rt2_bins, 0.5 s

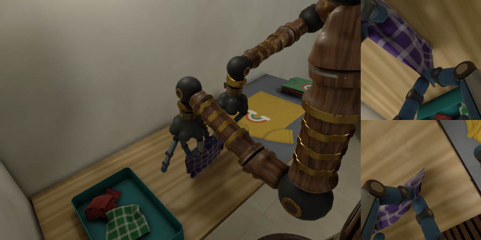R 496 -16 161, 12 0 -99, -98 -19 -12, 0, tips 0 -26 176, 116 0 177, 0 -7 175, -116 0 177. L 500 214 162, 12 0 -99, -99 -10 -12, 0, tips 0 23 176, 116 0 177, 0 6 174, -121 0 176. Base. Camera -43 625 778, 67 -48 -57, -63 -78 -8

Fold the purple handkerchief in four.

0 128 128 128 128 128 128 255 128 128 128 128 128 128 128 128 128 128 128 128 128 128 128 128 128 128 255 128 128 128 128 128 128 128 128 128 128 128 128 128 128 128
